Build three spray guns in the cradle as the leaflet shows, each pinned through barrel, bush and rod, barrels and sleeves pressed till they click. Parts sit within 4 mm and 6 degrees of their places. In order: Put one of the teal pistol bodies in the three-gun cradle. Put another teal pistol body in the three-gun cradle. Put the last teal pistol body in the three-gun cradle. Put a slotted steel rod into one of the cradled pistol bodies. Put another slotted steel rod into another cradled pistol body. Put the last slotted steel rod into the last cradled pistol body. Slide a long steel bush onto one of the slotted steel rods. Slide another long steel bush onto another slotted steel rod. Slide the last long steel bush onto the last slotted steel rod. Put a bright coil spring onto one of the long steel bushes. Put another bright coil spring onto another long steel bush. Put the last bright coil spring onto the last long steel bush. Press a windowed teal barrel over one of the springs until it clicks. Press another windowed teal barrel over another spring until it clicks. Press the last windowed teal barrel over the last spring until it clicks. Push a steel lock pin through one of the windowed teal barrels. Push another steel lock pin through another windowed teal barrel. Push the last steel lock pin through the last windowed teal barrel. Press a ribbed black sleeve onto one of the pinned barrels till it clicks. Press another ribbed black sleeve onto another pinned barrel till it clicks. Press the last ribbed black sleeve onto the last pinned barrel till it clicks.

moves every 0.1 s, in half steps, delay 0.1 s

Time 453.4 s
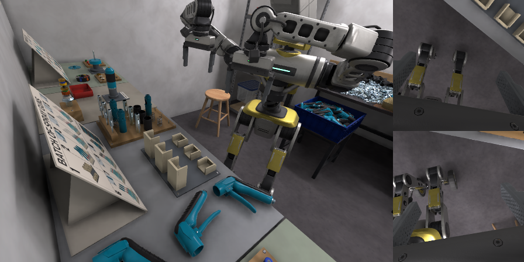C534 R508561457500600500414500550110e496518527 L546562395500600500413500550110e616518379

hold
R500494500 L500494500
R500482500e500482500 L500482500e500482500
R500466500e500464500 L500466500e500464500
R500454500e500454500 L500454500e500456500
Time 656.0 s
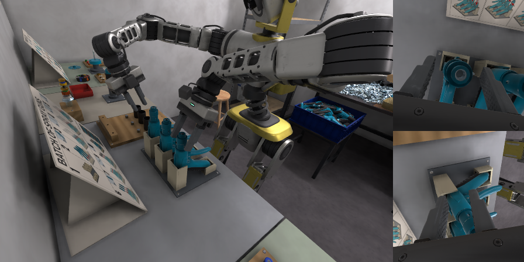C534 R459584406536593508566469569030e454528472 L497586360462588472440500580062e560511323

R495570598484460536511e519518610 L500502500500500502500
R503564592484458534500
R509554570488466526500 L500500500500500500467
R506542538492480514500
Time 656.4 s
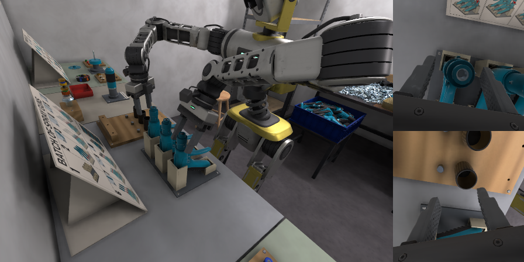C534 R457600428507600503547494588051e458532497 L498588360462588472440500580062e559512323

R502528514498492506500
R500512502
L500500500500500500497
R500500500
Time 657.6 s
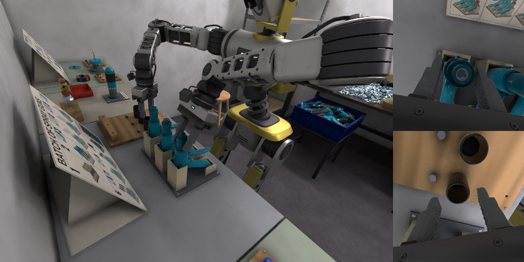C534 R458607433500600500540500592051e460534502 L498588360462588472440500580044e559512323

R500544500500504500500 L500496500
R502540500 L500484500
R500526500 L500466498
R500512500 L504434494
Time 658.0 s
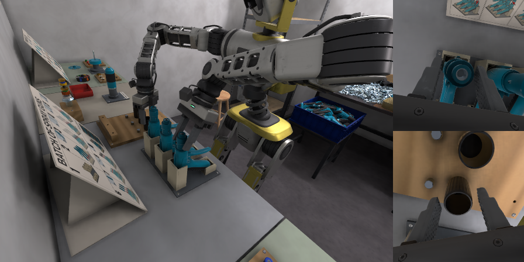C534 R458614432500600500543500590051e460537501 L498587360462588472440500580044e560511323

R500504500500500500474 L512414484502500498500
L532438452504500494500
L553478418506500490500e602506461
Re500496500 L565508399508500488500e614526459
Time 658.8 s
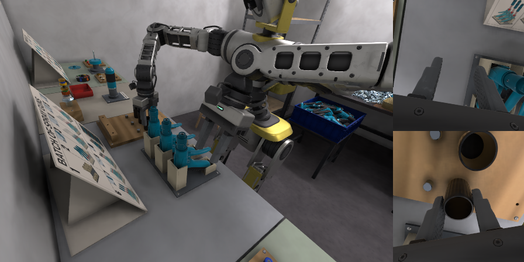C534 R458616432500600500543500590037e459537500 L514575336470593479440499580044e596513313

L557524416506498490500
L541518436504500492500
L526512460502500494500
L512506482
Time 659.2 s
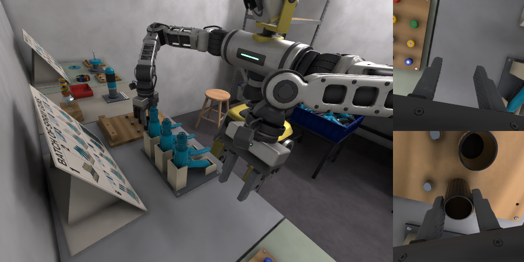C534 R458616432500600500543500590037e459537500 L528581315478596485440499580044e611521312

hold
L500500500500500500500
hold
hold
R500482500
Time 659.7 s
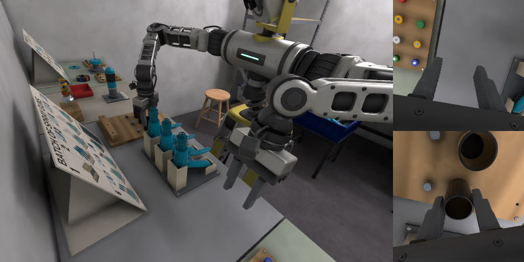C534 R458616432500600500543500590037e459537500 L530581313479597485440499580044e613522312

R500460500
R500428500
R500402500
R504384492500498500500
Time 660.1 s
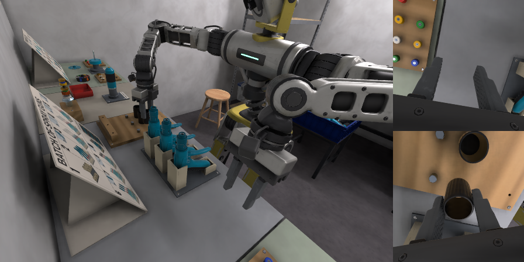C534 R458605432500600500543500590037e460535502 L530581313479597485440499580044e613522312

R512382482e498460488
R526396454502498500500e486454456
R541416426500496500500e479450424
R551432408500494500500e477456404 Le500496502
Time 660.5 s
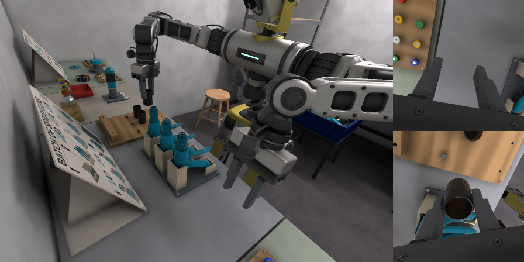C534 R462581425500600500541500591037e460526499 L530582313479597485440500580044e612522312

R553438402500494500500e483458394
R555444402500494498500e493458390
R555444402500494500500
R555442402498494500500
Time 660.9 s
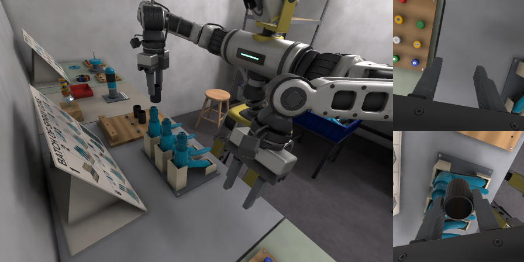C534 R474567404500600500537500593037e456516477 L529581313479597485440500580044e612521312

R555442402498494500500
R553442402498494500500
R555446402500494500500e545464398
R555464402500494500500e551476400
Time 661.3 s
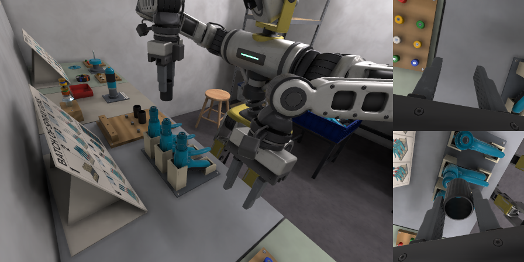C534 R485556385500600500534500594037e462508453 L530581313479597485440500580044e612521312

R551490408498494500500e549492410
R532544442
R510586478
R500582498
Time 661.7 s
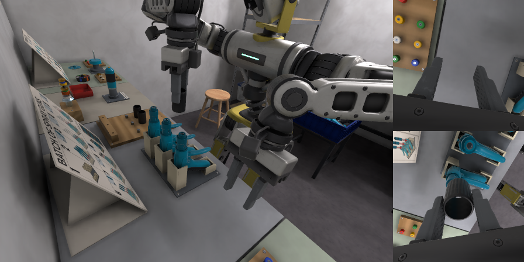C534 R496557366500600500530500595037e471507434 L530582313479597485440499580044e612521312

R498554500
R500526500
hold
hold
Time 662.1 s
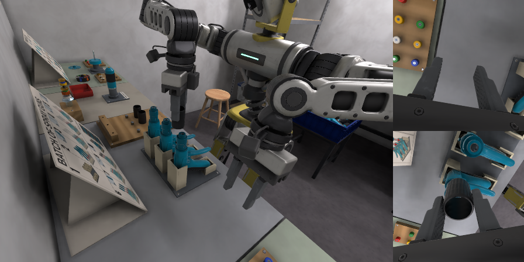C534 R495567366500600500530500595037e469513433 L530581313479597485440499580044e612521312

hold
R506502490
R512504480
R516506476
R514508478500498500500
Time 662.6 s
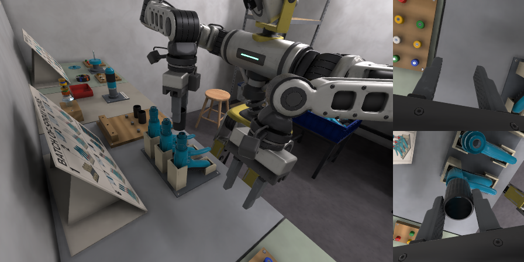C534 R496568365500600500530500595037e470513431 L529581313479597485440500580044e612521312

R510508486
R504512496
R500524500
R498532500
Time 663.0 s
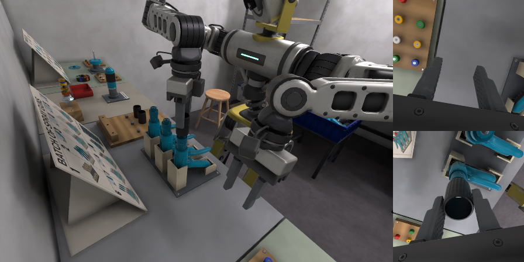C534 R499570361500600500529500596037e472514428 L530581313479597485440499580044e612521312

R498522500
hold
hold
R502516500
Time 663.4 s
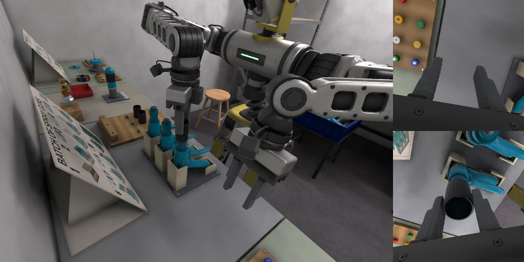C534 R499574361500600500529500596037e471516428 L530581313479597485440499580044e612521312

R502532500
R500540500
R500538500
R500532500
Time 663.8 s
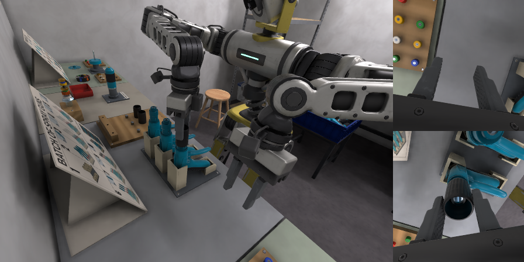C534 R499579361500600500529500596037e471519427 L530581313479597485440499580044e612521312

R500526500
hold
hold
R500512500
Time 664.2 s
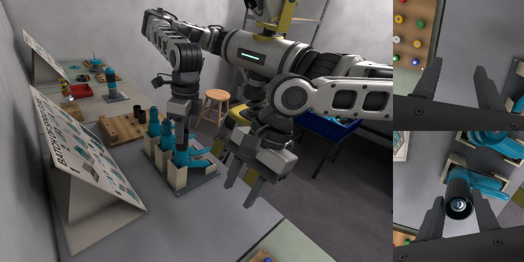C534 R499582361500600499529501596037e471521427 L530581313479597485440500580044e612521312

R500500502502500500512
R500498502
hold
R500496500
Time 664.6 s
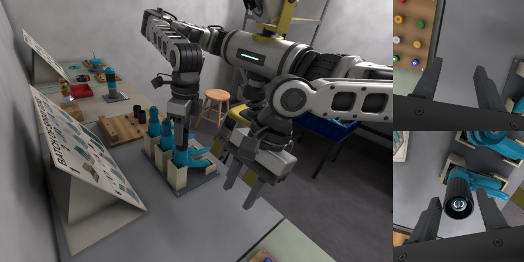C534 R499582361500600500529500596049e471520427 L530582313479597485440499580044e612522312

R498494498
R500484498
R500466500 L500500500
R500434500e508460506
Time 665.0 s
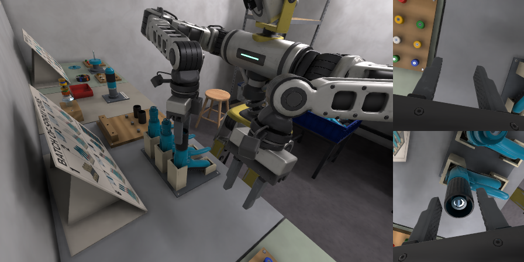C534 R499581361500600500529500596049e471520427 L530581313479597485440499580044e612521312

R498408504
R488402522
R472420544
R457470572
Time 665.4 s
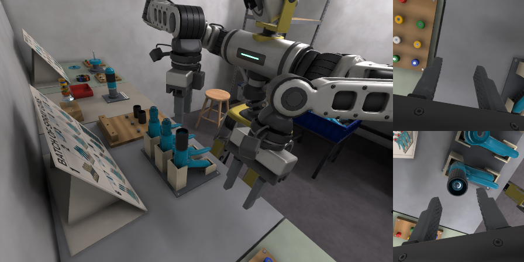C534 R498563363500600500529500596049e472510430 L530581313479597485440499580044e612521312

R447518592
R441542598
R441544598
R443544598
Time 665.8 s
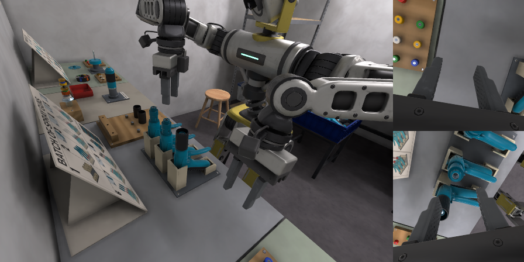C534 R488561378500600499529501596049e462511449 L530581313479597485440499580044e612521312

R443544598e477526610
R443544598e487528608
R443542598e497528606
R441544598
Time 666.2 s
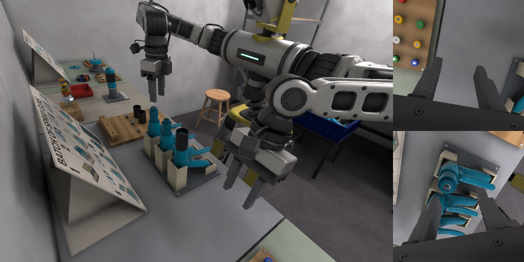C534 R474572403500600499529501596049e456518473 L530581313479597485440499580044e612521312

R441544598
R443544600
R443544598
R443546596
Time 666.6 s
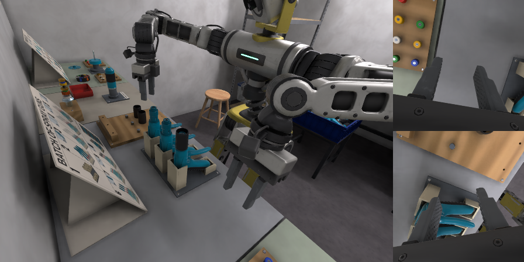C534 R461582425500600499529500596049e459526497 L529581313479597485440499580044e613522312

R447554590
R461572566
R474584540
R488570518e504512504
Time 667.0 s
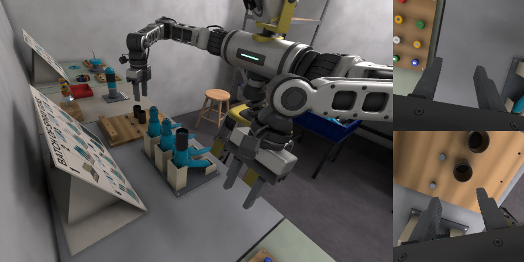C534 R450595443500600500529500596049e466533513 L530581313479597485440499580044e612522312

R498546504e498500496
R500520498e496500494
hold
hold
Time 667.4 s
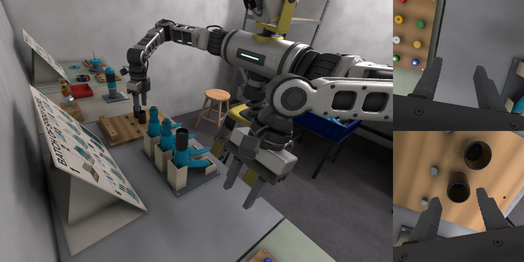C534 R448606446500600500529500596049e466534513 L530581313479597485440499580044e612521312

hold
hold
R500508500500502500500
R502520500
R502536500
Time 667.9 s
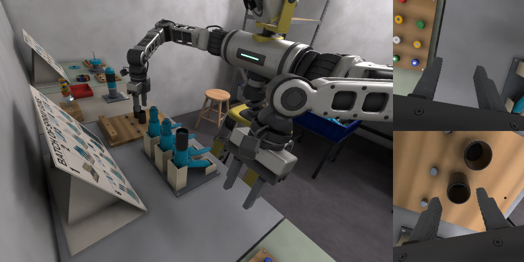C534 R448607446500600500530500595049e466535513 L530581313479597485440499580044e612521312

R502546498
R500538500
R500526500
hold
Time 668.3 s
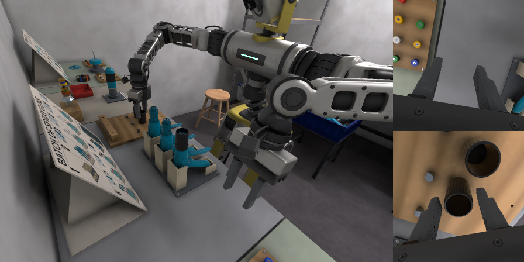C534 R448615445500600500530500595049e465537512 L529581313479597485440499580044e612522312

R500504500
hold
R500500500500502500476
hold
R500500500500500500500
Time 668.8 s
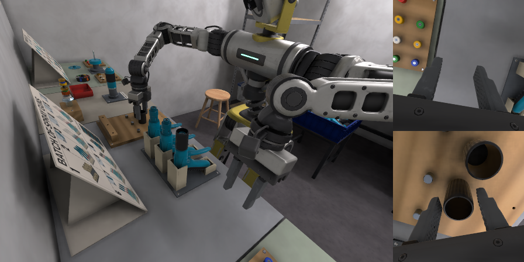C534 R448616445500600500531500595046e465537511 L530581313479597485440499580044e612521312

hold
hold
hold
R500484500
R500464498
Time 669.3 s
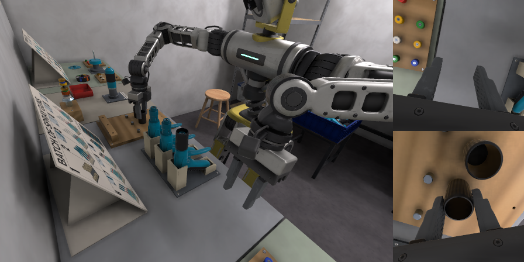C534 R448616446500600500531500595037e465537511 L530581313479597485440499580044e612522312

R504436492
R512414482
R524410458
R535416434e474464452
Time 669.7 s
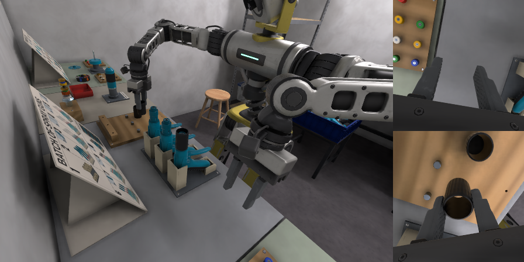C534 R450601442500600500531500595035e466534513 L530581313479597485440499580044e612522312

R541424420e467460434
R545428416
R545430414500502500500
R545430414
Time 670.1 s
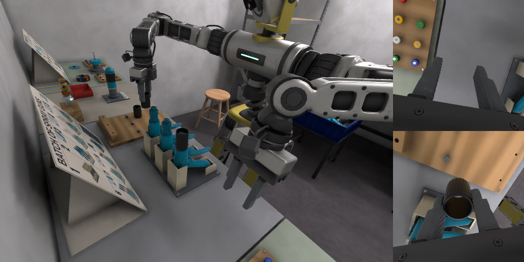C534 R460584425500600500531500595035e459527499 L530581313479597485440500580044e612521312

R545432414
R545432414
R545430414e503452408
R547430416e511452408
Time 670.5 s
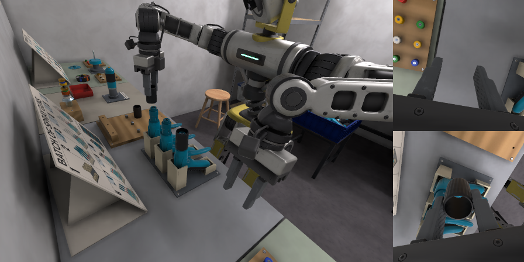C534 R470568406500600500532500595035e456518479 L529581313479597485440500580044e612521312

R547434414e519456408
R543448416
R533498436500502500500
R522550460
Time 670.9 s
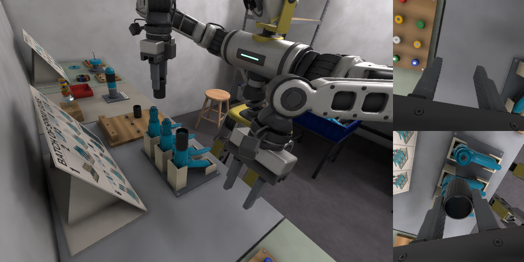C534 R480556388500600500532500595035e460509459 L530581313479597485440500580044e612522312

R508562482
R502544494
R500520500
hold
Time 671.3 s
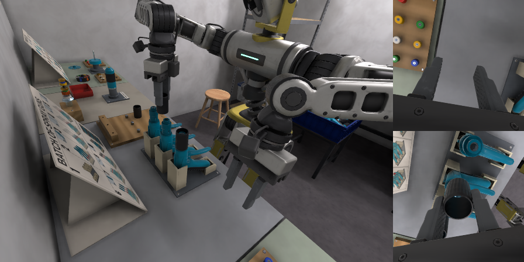C534 R482566384500600501532500595035e460513452 L529581313479597485440500580044e612522312

hold
hold
R504502494500494500500
R508504488500488500500
R512506482498482502500
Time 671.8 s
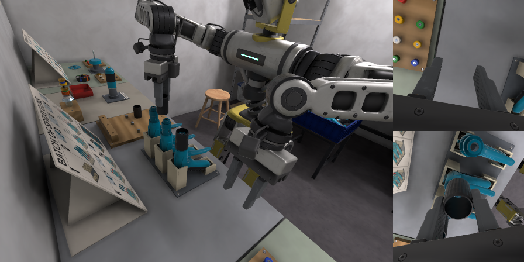C534 R482567383500600500531500595035e460513452 L530581313479597485440499580044e612522312

R514506480498480502500
R514506482500482500500
R510506484500486500500
R504506492500492500500
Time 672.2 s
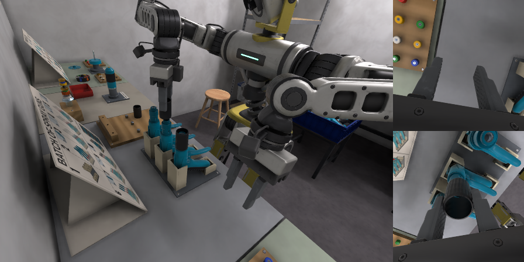C534 R485569380499600500517500598035e461514448 L530581313479597485440499580044e612522312

R502510498
R500524500
R500532500
R500522500
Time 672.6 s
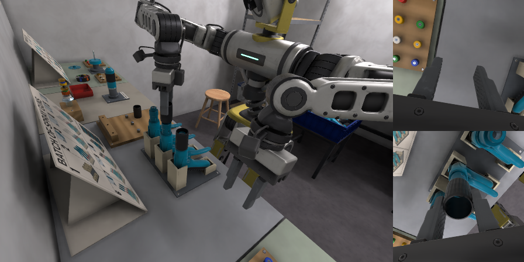C534 R486572378499600500514500599035e461516446 L530581313479597485440499580044e612522312

hold
R500500500
hold
R500502500
R500516500
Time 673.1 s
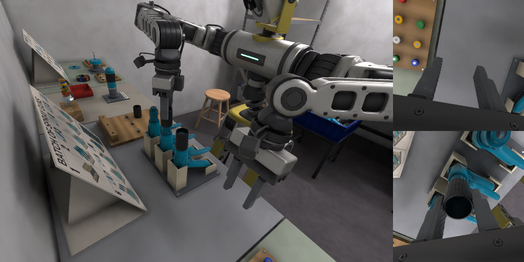C534 R486574378499600500514500599035e461517446 L530581313479597485440499580044e612522312

R500530500
R500538500
R500540500e498510498
R500534500e498510498
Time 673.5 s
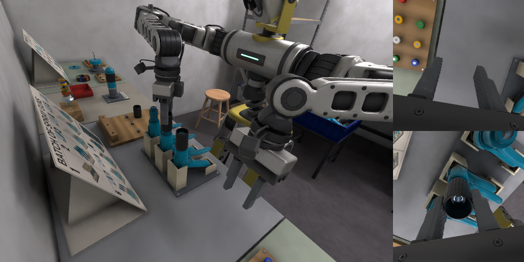C534 R486580378499600500514500599035e461520446 L530581313479597485440499580044e612522312

R500526502e498512498
R500528502e498512500
hold
hold
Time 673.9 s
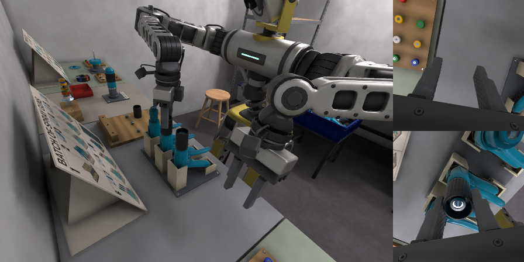C534 R486582378499600499514501599035e461520445 L530581313479597485440499580044e612521312

hold
R498514502
R498502502500500500513
R500498500
R500498500
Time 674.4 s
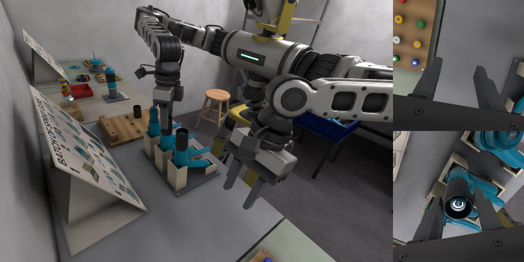C534 R486582378499600500514500599048e461520446 L530582313479597485440499580044e612522312

hold
R500496500
R500482500
R500460500
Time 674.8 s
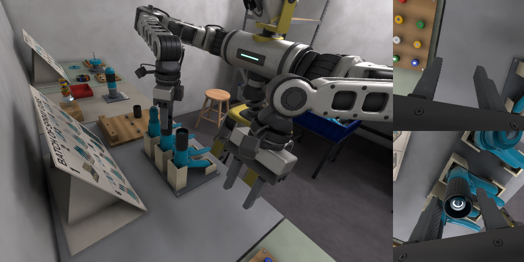C534 R486582378499600499514501599048e461520446 L530581313479597485440499580044e612522312

R498426502
R492408512
R472438548
R453486584
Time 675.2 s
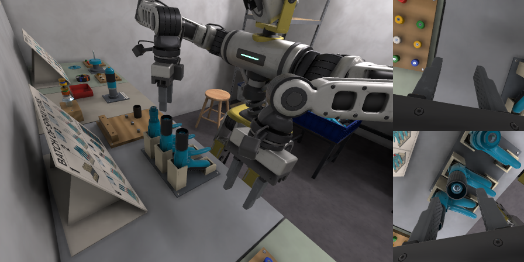C534 R484565381499600499514501599048e462513448 L530581313479597485440499580044e612522312

R443526600500500498500
R441548604e481528612
R443554602
R443554602
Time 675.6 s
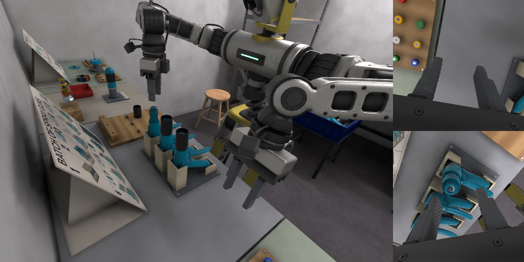C534 R472572402499600499514501599048e456517470 L529581313479597485440499580044e612522312

R443556602
R441554602502500500500
R441554602
R443554604502500500503
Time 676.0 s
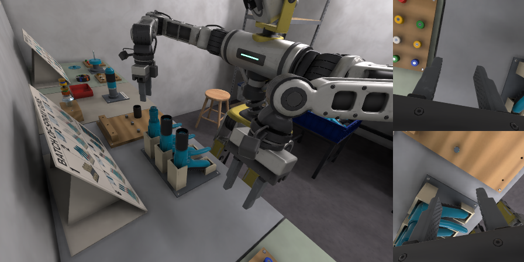C534 R459584425500600499514501599048e458526495 L530581313479597485440499580044e612521312

R443554602
R443554600500500500500
R445556594
R453556584
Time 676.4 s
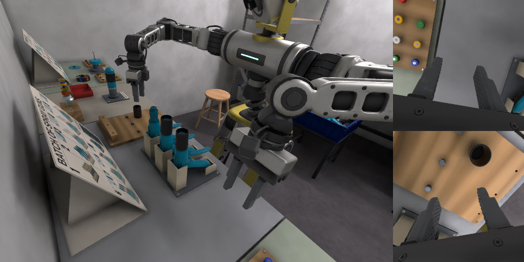C534 R446596447500600499514501599051e467533514 L530581313479597485440499580044e613521312

R468550554
R486540524
R496522508
hold
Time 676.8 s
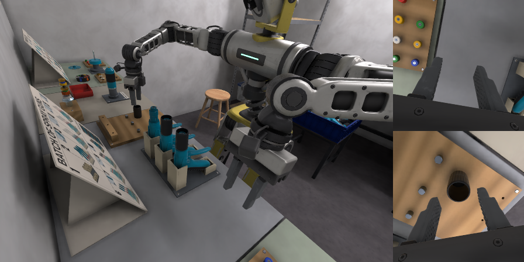C534 R440606458500600500514500599051e472536521 L530581313479597485440499580044e612521312

hold
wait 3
R498500498
R498498498
hold
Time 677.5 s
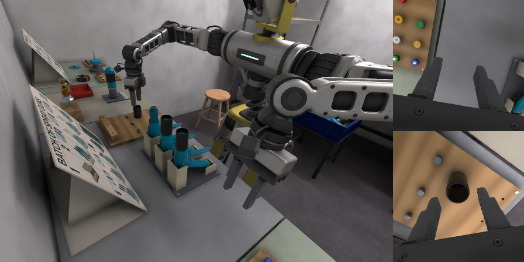C534 R440606458500600500514500599051e472536521 L530581313479597485440499580044e612521312

hold
hold
R502510500
R504522500502500498500
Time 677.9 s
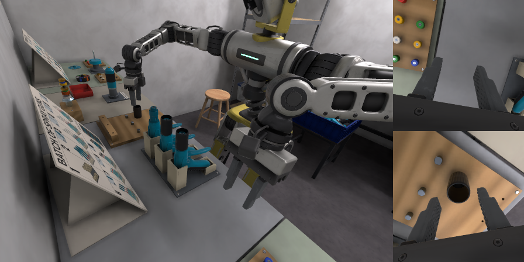C534 R440606458500600500514500599051e472536521 L530581313479597485440499580044e612521312

R502536498e490500490
R500544498e490500490
R500538500e492502492
R500526500
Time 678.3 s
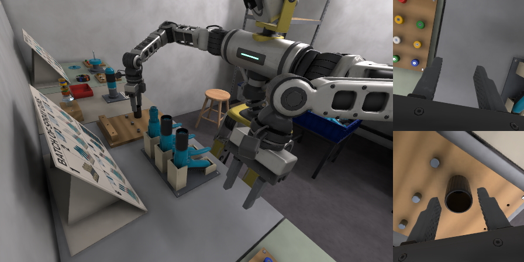C534 R440614457501600501514499599051e470536519 L529581313479597485440499580044e612521312

R500512500
hold
hold
R500500500500500500473
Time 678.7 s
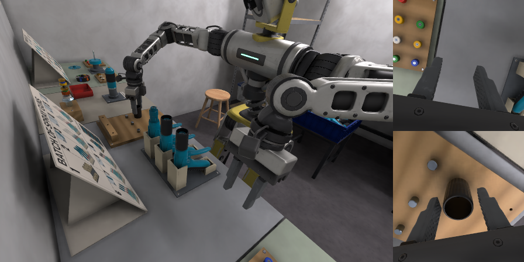C534 R440616457501600500514499599051e470537518 L530581313479597485440499580044e612521312

hold
hold
hold
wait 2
R500486498
